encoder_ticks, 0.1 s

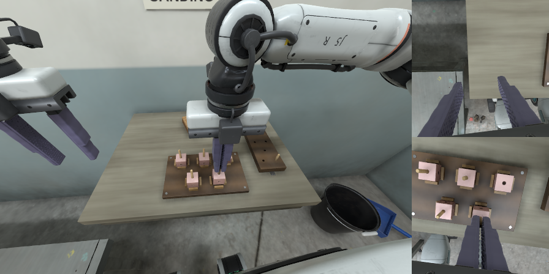R joints 111 32 -87 119 -67 94 -84, 331 -91 88, 0 0 -100, -13 -99 0, 5. L joints 113 50 -85 110 113 -106 63, 389 218 138, 0 0 -100, 0 -100 0, 57. Torso joints 196. Base. Head -12 44. Camera 150 -17 369, 70 -15 -69, -21 -98 0
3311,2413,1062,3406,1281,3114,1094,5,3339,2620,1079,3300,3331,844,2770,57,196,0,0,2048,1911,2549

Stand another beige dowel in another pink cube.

3307,2411,1058,3405,1275,3111,1092,0,3339,2620,1079,3300,3330,844,2770,57,196,0,0,2048,1911,2548
